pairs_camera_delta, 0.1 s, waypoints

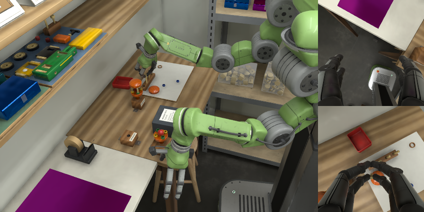R -78 -169 1486, -22 48 85, 75 -48 46, 0, tips 18 -7 146, 18 6 146, -18 11 147, -18 -9 147. L 33 232 983, -19 75 64, -8 -66 75, 126, tips 18 74 147, 18 -74 147, -18 -74 147, -18 74 147. Base. Camera 979, -7 -74 -66

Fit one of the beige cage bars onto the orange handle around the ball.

R: position x=+29 y=+4 z=-23 rotation rx=-0.5 ry=-4.4 rz=-4.1 thumb thumb_x=+0 thumb_y=+2 thumb_z=-1 index index_x=+0 index_y=-3 index_z=-1 middle middle_x=+0 middle_y=-7 middle_z=-2 ring ring_x=+0 ring_y=+7 ring_z=-3 | L: position x=+0 y=+0 z=-1 | base forward=+0 left=+0 turn_left=+0.0
